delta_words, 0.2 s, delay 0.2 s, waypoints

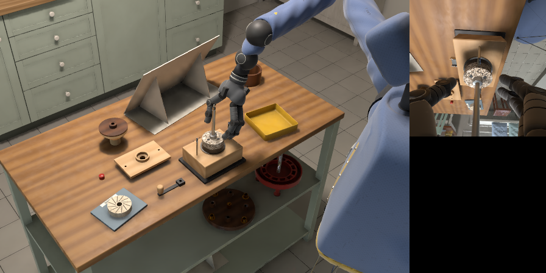R 64 1114 1378, -33 91 -26, 62 0 -79, 90, tips 0 -57 177, 15 55 178, -15 55 178. Camera 2122, 1 64 76, 100 -1 0

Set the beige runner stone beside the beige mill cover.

R left 7 down 19 near 5 tipaway 0 close 1t500500500i500500500m500500500
